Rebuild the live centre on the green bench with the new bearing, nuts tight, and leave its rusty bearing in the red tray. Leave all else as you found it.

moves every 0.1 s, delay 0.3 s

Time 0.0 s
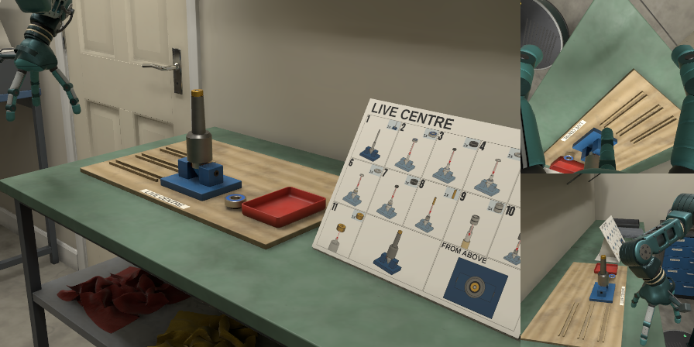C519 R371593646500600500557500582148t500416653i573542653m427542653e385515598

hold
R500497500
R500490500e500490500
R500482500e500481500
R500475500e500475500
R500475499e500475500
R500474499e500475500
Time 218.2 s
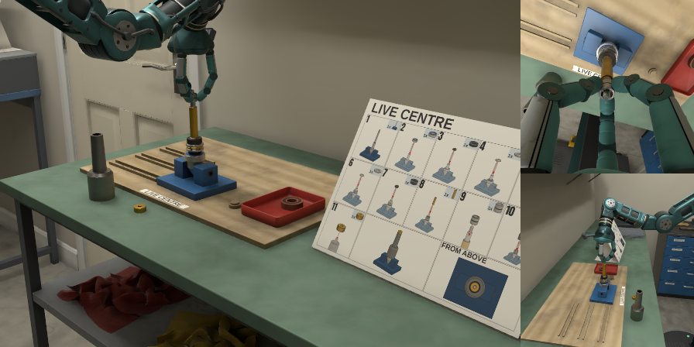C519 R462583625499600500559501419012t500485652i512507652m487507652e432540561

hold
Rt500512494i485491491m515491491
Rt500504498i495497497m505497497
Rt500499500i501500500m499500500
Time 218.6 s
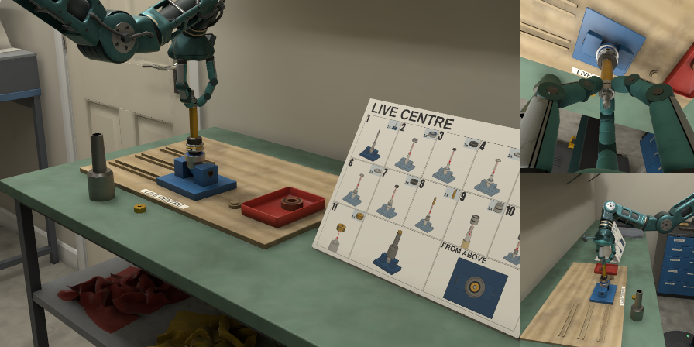C519 R462585625500600500559501419012t500485652i512507652m487507652e432541561

Rt500499500
Rt500498500i501501500m499501500
Rt500498500i502501500m498501500
Rt500494500i506503500m495503500
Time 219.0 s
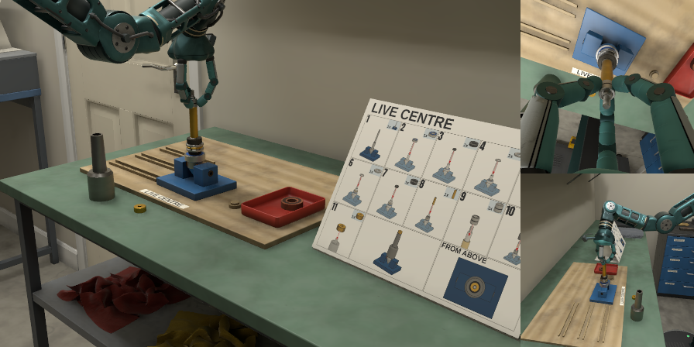C519 R462585625499600500559501419016t500483652i514508653m486508652e432541561

Rt500489500i510506500m490506500
Rt500490500i510506500
hold
Ri503502500
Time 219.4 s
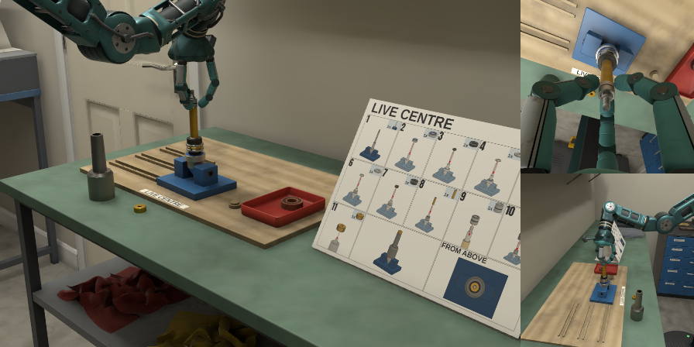C519 R462586625499600500559501419027t500477652i519511653m481511652e432541561

R500500500
R500499500
R500494500
R500487500
R500479500
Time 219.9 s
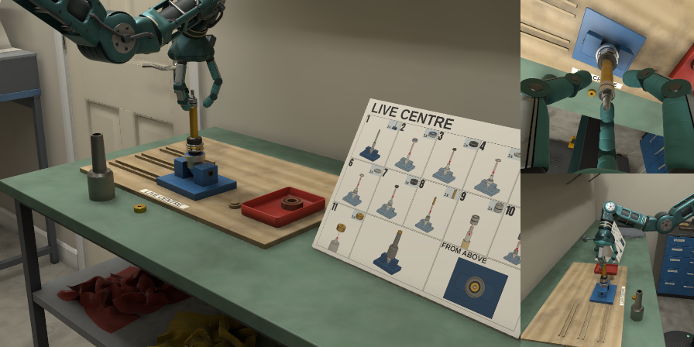C519 R462585625499600500559501419041t500471652i525515653m475514652e432541561

R499475499
R495474499500501500500
R489477498
R476485496499503500500
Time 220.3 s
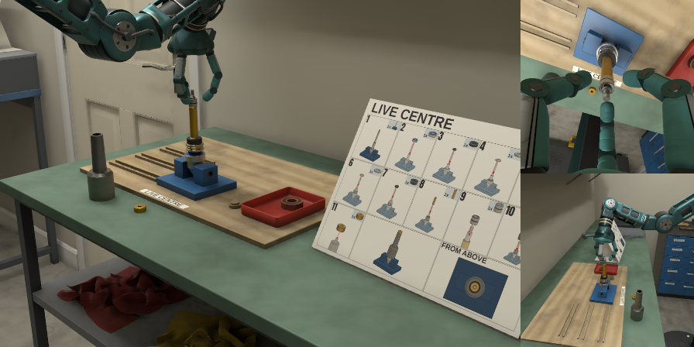C519 R462578625500600500559501419041t500471652i525515653m475514652e432539562

R463494493499505500500
R453507492
R448518491
R447526492
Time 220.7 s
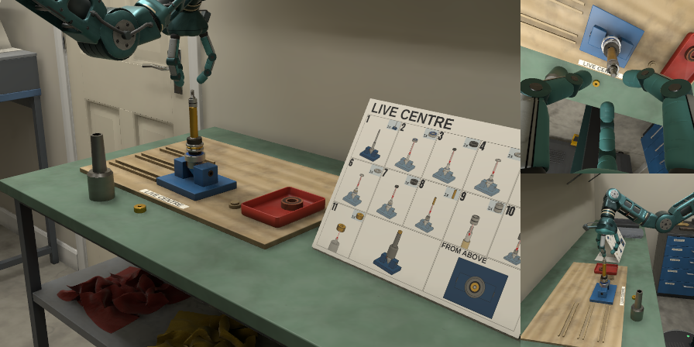C519 R455571624500600500556500417041t500471652i525515653m475514652e428543561

R448528493500498500500
R450529493500497500500
R451530493500497501500
R455529494500497501500
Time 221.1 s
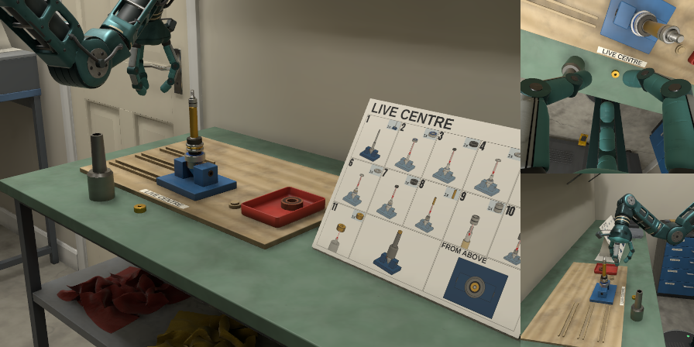C519 R434579620500600500555500416041t500471652i525515653m475514652e414556555

R461527496
R474520497
R485514498
R494507500
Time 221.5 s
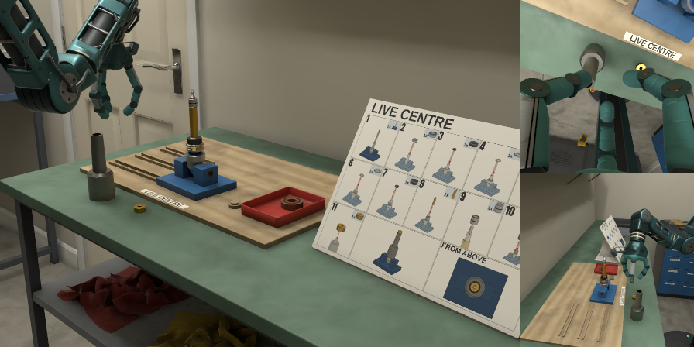C519 R414591618500600500558500419041t500471652i525515653m475514652e403563547

hold
hold
hold
R500506500
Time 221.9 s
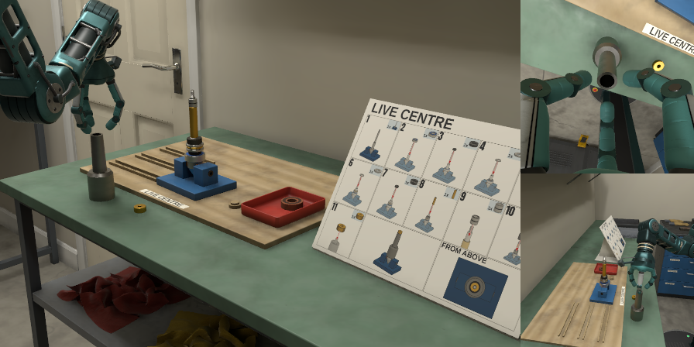C519 R409596617500600500558500419041t500471652i525515653m475514652e401565545

R500513499
R500519499
R501520500
R501517499
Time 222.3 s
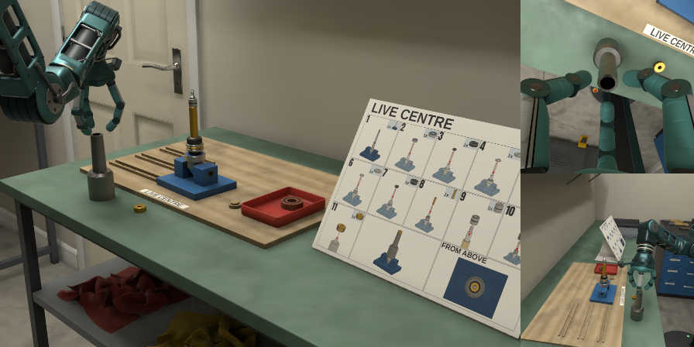C519 R409598617500600500558500419041t500471652i525515653m475514652e401565544

R500511499
R500505500
hold
hold
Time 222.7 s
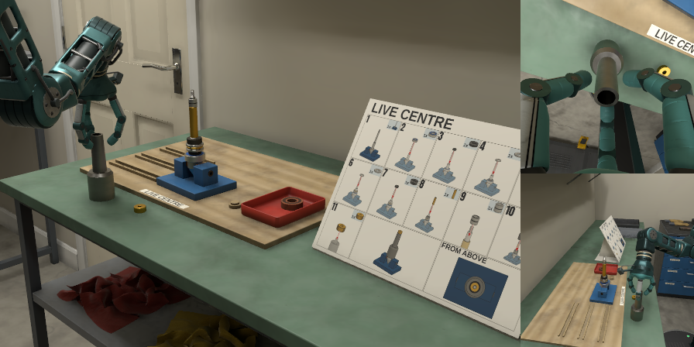C519 R409605617500600500558500419041t500471652i525515653m475514652e400566542

R500500500
Rt500502500i497498500m502499500
Rt500505500i495497500m504498500
hold
Rt500504500i495497500m504498500
Rt500504500i495497500m504498500
Rt500504500i495497500m504498500
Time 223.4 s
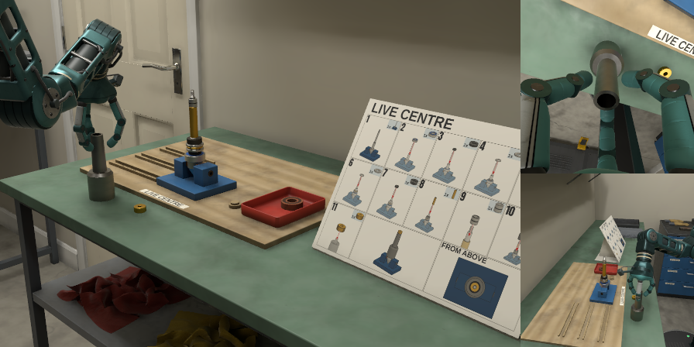C519 R409606617500600500558500419035t500474652i522513653m477513652e400566542

Rt500504500i495497500m504498500
Rt500499500i500500499m504498500
Rt500501499i497498498m501499499
Rt500517492i479488487m519489488
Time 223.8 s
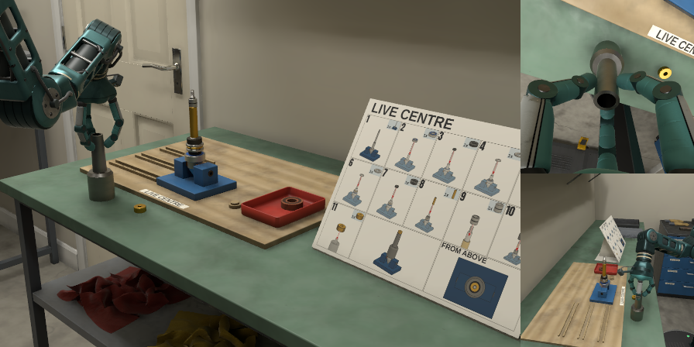C519 R409606617500600500558500419026t500478653i518510653m481511652e400566542

Rt500529485i465480475m532481476
Rt500529483i464479472m533481474
R500498500i465480473m533481475
R500494500t500529482i464479470m535480472
R500488500i464479471m534480473
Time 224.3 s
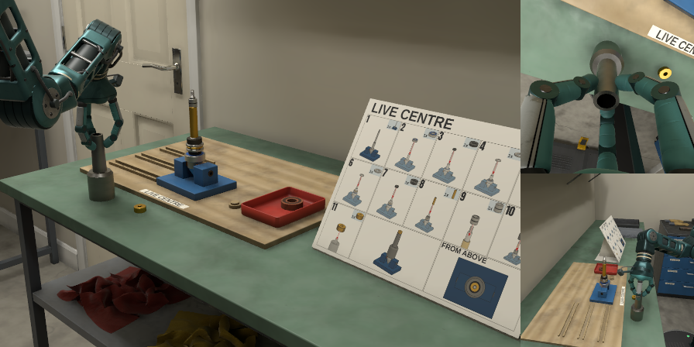C519 R409606617500600500558500419021t500481652i516509652m483510651e400566542

R503481501500499500500t500531481i462478468m537479470
R507475502t500534477i459476462m540477464
R515463503500501500500t500537474i457475457m543475459
R522455504500503500500
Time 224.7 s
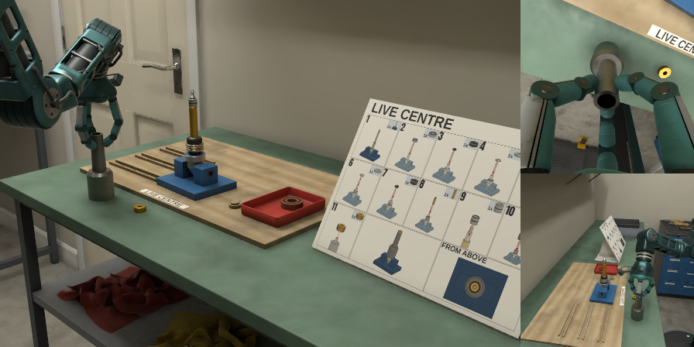C519 R409604617500600500558500419021t500481652i516509652m483510651e400566543

R527450505500506500500
R530450505500508500500
R531449506500510499500
R531449506500511499500
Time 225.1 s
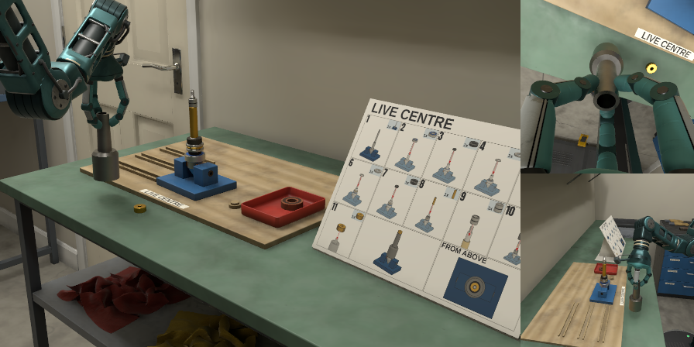C519 R416589619500600500557500418020t500481652i515509651m484509651e406561550

R530450505499511500500
R531451505499512500500
R533451505500512500500
R534453505500513500500
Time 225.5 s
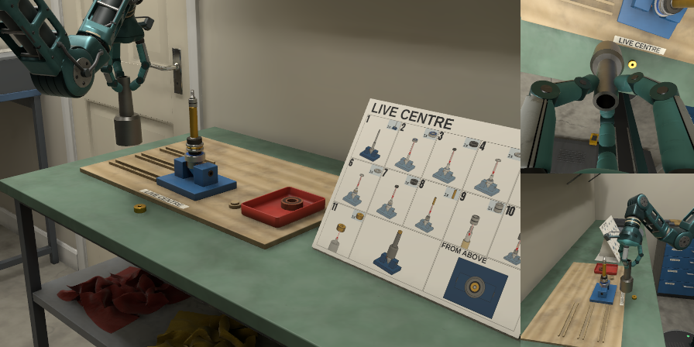C519 R429570621500600500544500410020t500481652i515509651m484509651e415551560

R537455504500512500500
R539459504501510499500
R541471502
R539484501
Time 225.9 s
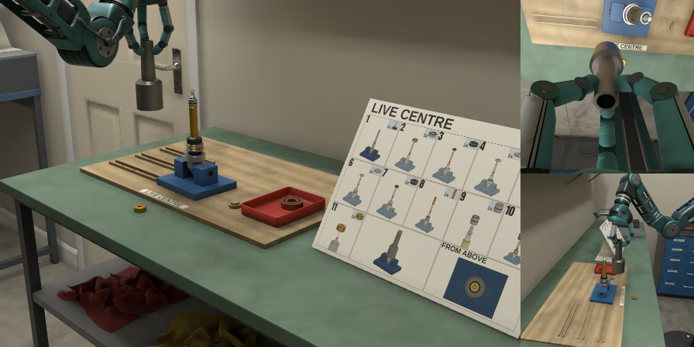C519 R442551624499600499528499404020t500481652i515509651m484509651e425538568

R529497500
R517503499501501500500
R506503499
hold
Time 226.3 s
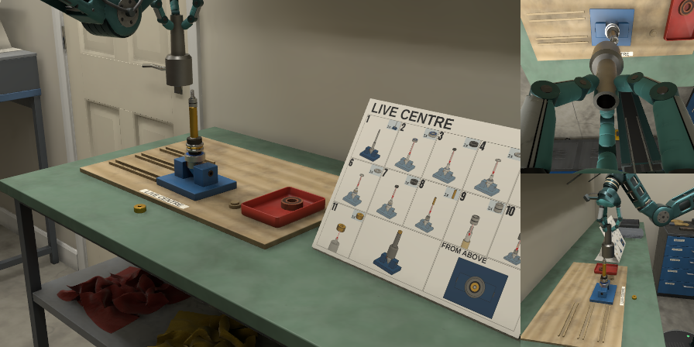C519 R459542625500600499521499402020t500481652i515509651m484509651e434529569

hold
hold
hold
hold
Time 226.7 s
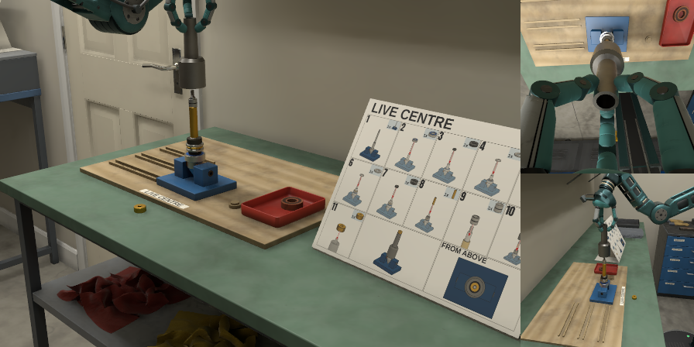C519 R462544625500600500520500402020t500481652i515509651m484509651e435529568

R499496498
Rt500537473i458475459m542475459
hold
hold
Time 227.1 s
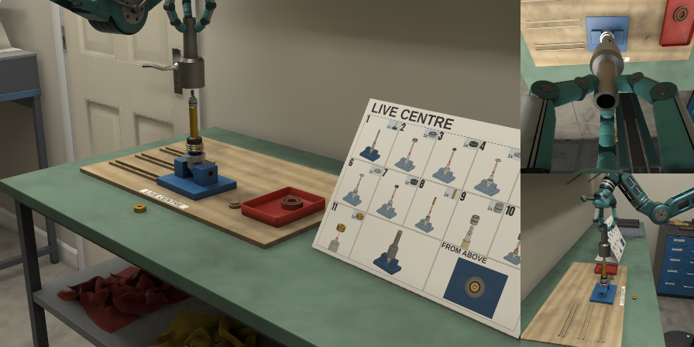C519 R462544625500600500520500402020t500481652i515509651m484509651e435529568

hold
R500503499
R501512499
R500523498
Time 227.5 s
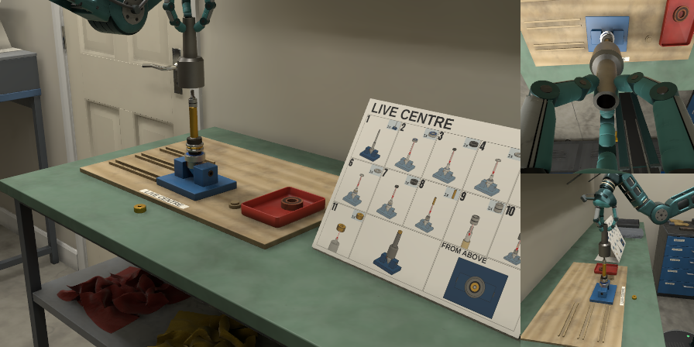C519 R462544625500600500520500402020t500481651i515509652m484509651e435529568

R500530499
R499531499
R499527499
R499520499
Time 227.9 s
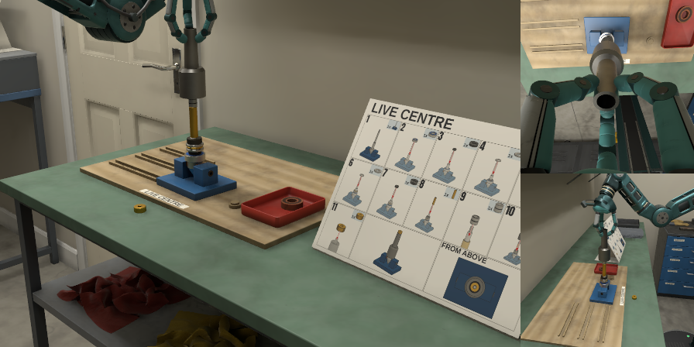C519 R462553625500600500520500402020t500481651i515509652m484509651e433535565

R499514499
R500512499
R500513498
R499520498
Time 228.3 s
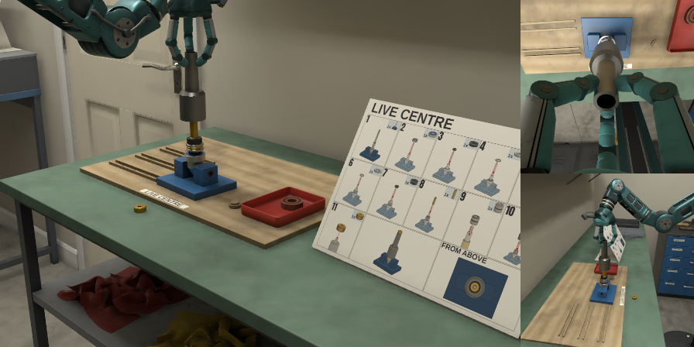C519 R462564625500600500520500402020t500481651i515509652m484509651e431540563

R499524499
R499523499
R500516499
R499507498
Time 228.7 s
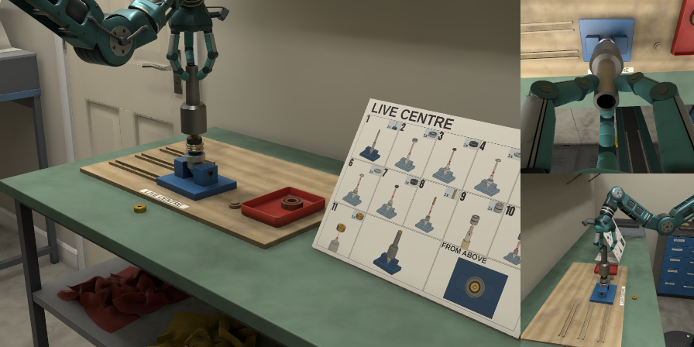C519 R462573625499600500520500402020t500481651i515509652m484509651e429543560

R499500498
hold
hold
hold
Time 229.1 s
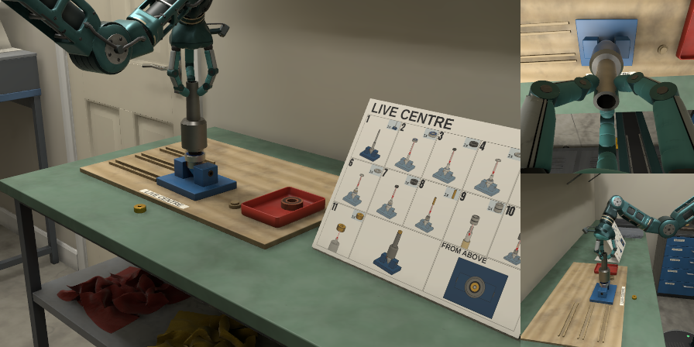C519 R462578625500600500520500402020t500481651i515509652m484509651e428545559

R499497499500500499500
R499498499
R499500499
R500502499
R500505499
R500508499m542475458
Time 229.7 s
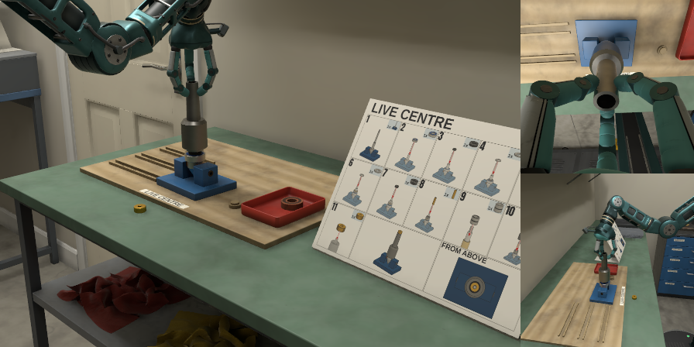C519 R462579625501600500520500402020t500481651i515509652m484509651e428546559

R499511499
R499511499
R499509499
R500505499
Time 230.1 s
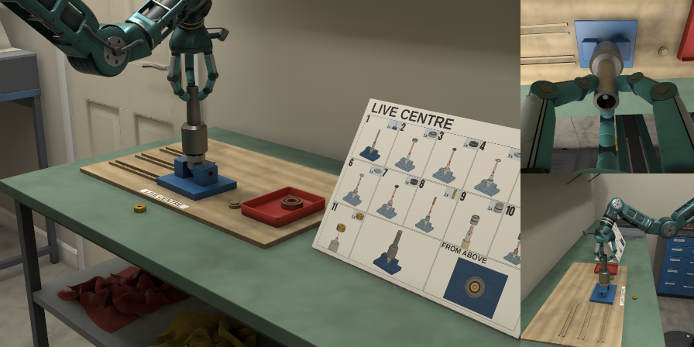C519 R462583625500600500520500402020t500481651i515509652m484509651e427547558

hold
hold
R500500499
hold
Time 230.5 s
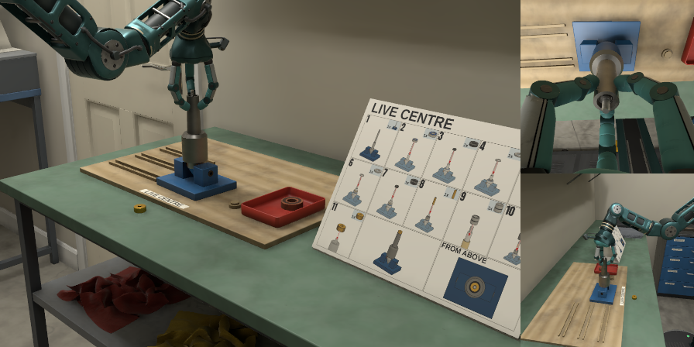C519 R462586625501600500520500402020t500481651i515509651m484510651e427548557

R500503499t500530482i465480473m535479472
Rt500511495i487492493m514492493
Rt500499500i500500501m500500501
R500503499t500499500i501500500m499500500
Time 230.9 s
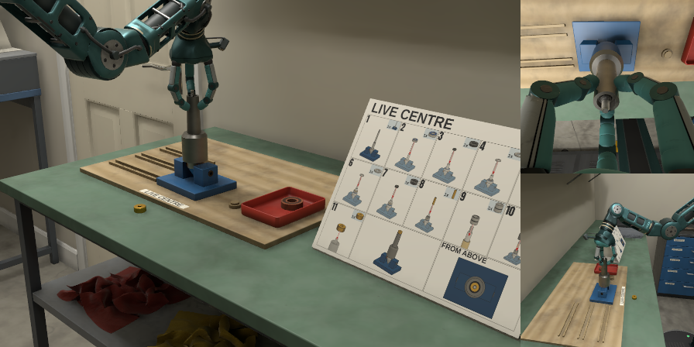C519 R462586625501600500520500402020t500481651i515509651m484510651e427548557

Rt500499500i501501500m499501500
Rt500499499i501501499m499501499
Rt500495499i506503499m496503499
Rt500492500i509505500m493504500
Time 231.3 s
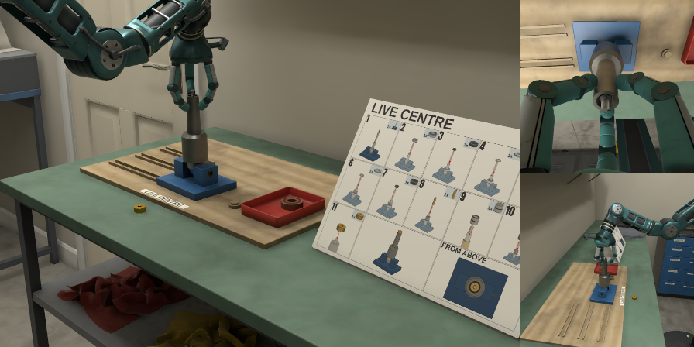C519 R462587625501600501520500402025t500478652i517510653m482511652e427548557

Rt500492501i507504501
Rt500497501
R500499500m499501501
R500493500
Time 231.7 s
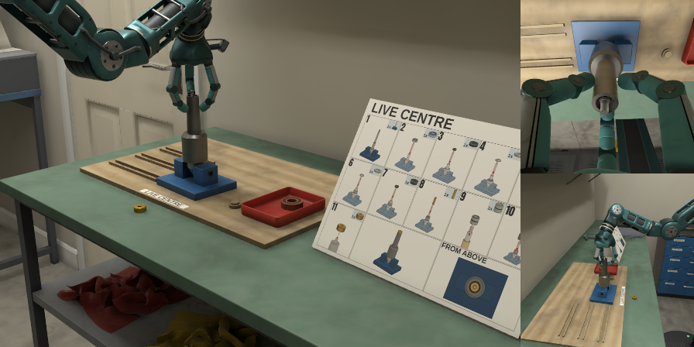C519 R462587624501600500520500402038t500472652i523513652m477513652e426548557

R500486500500500501500t500501500
R500475500
R500469500
R498470498
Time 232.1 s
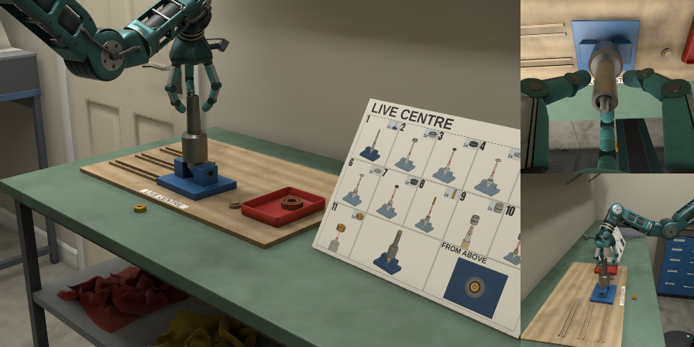C519 R462585624500600500520500402042t500470652i525515653m474515653e427547557

R493479493500499500500
R484491484500500500500
R475504475
R470522470500502500500
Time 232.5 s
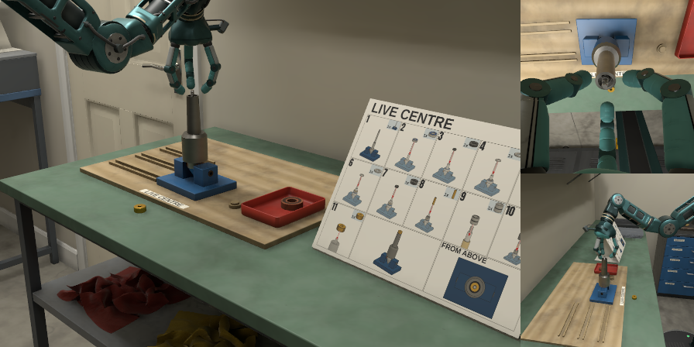C519 R461574624500600500520500402042t500471652i525515653m475515653e428545559

R470536470500503501500
R473547473499503501500
R476551476499502500500
R479554478
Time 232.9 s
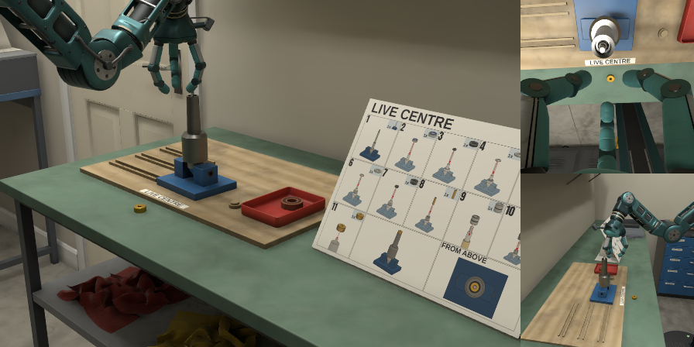C519 R451578614500600501519501402042t500471652i525515653m475515653e419557549

R481554479
R482555480500499500500
R483555481500498500500
R486551485500497500500
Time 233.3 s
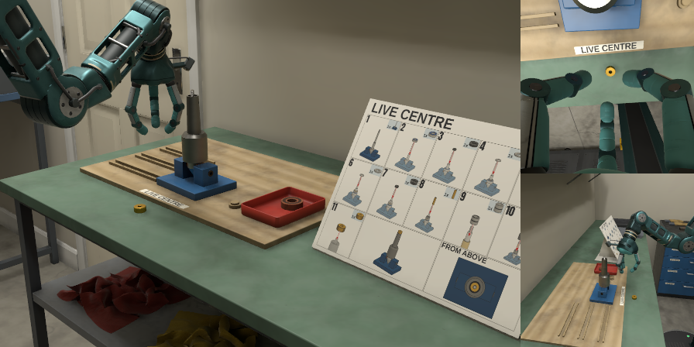C519 R442599604500600500517500401042t500471652i525515653m475515653e408567535

R490546488500497500500
R494534493
R497521497500498500500
R499510499
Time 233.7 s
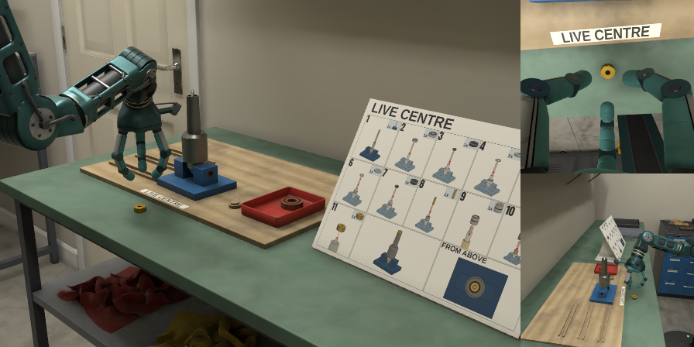C519 R435621597500600500520500402042t500471652i525515653m475515653e401571525

hold
hold
R500499500
hold
